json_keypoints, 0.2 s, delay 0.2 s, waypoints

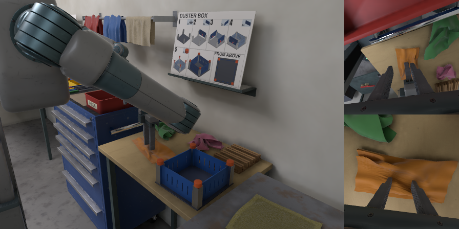R 487 83 871, 0 -1 -100, -10 -100 1, 51. L 484 260 1041, -3 -42 -91, 100 -8 0, 45. Base. Camera -32 -847 1428, 54 77 -36, 82 -57 1
{"right": {"points": [486.9, 83.4, 991.2, 490.4, 117.8, 870.9, 483.7, 47.4, 871.4]}, "left": {"points": [487.5, 310.3, 1150.1, 516.1, 257.2, 1041.4, 451.3, 262.6, 1041.1]}, "base": [0.0, 0.0, 0.000]}

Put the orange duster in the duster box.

{"right": {"points": [486.8, 83.1, 983.5, 490.5, 117.6, 863.3, 483.8, 47.1, 863.7]}, "left": {"points": [487.0, 308.9, 1150.5, 515.5, 256.7, 1041.4, 450.8, 262.1, 1041.2]}, "base": [0.6, -0.6, 0.000]}
